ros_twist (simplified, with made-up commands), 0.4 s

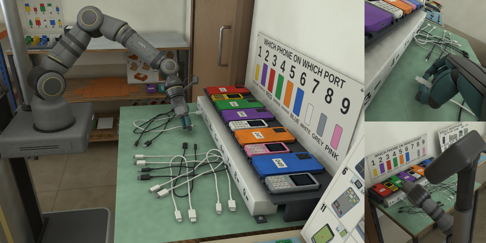R 539 -160 14, 37 -7 -93, -19 -98 0, 3, tips 13 27 91, 16 47 92, 6 37 56. Base. Camera 377 -1024 502, 14 88 -46, 99 -14 1

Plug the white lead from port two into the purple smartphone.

twist: {linear: {x: 0.000, y: 0.001, z: -0.019}, angular: {x: 0.00, y: 0.00, z: 0.00}}
gripper: {position: 0.000}
thumb: {thumb_x: 0.000, thumb_y: 0.000, thumb_z: 0.000}
index: {index_x: 0.000, index_y: 0.000, index_z: 0.000}
middle: {middle_x: 0.000, middle_y: 0.000, middle_z: 0.000}
cmd_vel: {linear: {x: 0.000, y: 0.000}, angular: {z: 0.000}}
